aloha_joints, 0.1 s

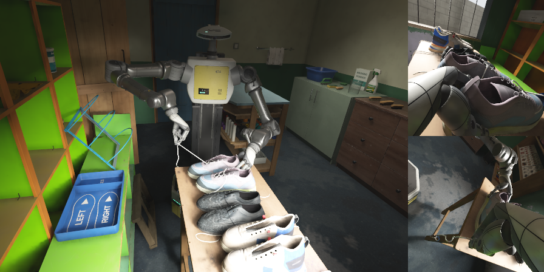R joints 75 70 -82 109 -89 47 142, 550 -191 324, 26 -24 -94, 10 97 -22, 0, tips 18 47 134, 18 57 136, 7 49 68, -11 47 60. L joints 20 28 -30 108 37 -47 63, 647 78 237, 5 -78 -63, -100 -5 -2, 66, tips 11 -5 134, 27 -87 136, 8 -88 135, -10 -91 131. Torso joints 685. Base. Camera 1611 -123 869, -90 6 -43, 4 100 5
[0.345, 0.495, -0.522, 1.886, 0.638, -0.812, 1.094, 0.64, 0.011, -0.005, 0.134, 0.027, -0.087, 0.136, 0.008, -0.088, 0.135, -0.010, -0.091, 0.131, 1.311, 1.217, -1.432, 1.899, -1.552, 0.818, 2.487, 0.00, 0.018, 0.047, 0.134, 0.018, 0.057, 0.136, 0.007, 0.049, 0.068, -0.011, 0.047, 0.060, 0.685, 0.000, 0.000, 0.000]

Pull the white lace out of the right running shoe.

[0.332, 0.483, -0.518, 1.878, 0.611, -0.815, 1.107, 0.49, 0.016, -0.058, 0.121, 0.023, -0.057, 0.129, 0.006, -0.070, 0.131, -0.011, -0.085, 0.131, 1.321, 1.265, -1.418, 1.905, -1.496, 0.858, 2.448, 0.00, 0.023, 0.088, 0.110, 0.027, 0.012, 0.107, 0.007, 0.048, 0.068, -0.011, 0.046, 0.060, 0.684, 0.000, 0.000, 0.000]
